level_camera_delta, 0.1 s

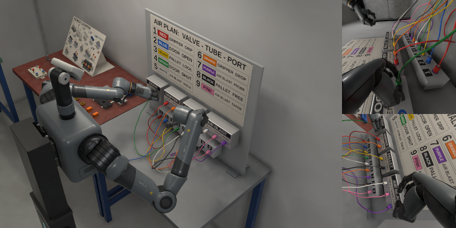R 141 1150 1298, 46 89 2, 17 -11 98, 9, tips 17 29 108, 26 64 109, 6 44 75, -13 40 67. L -82 1271 1704, 64 53 56, -73 19 65, 2, tips 18 -32 107, 25 -57 109, 6 -45 64, -14 -42 56. Base. Camera 1485, 0 63 77, 100 0 0

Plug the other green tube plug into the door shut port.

R501501501500500500499t500500500i500500500m500500500r500500500 L501500503500500500498t500497498i500505498m500500500r500500500 B500500500
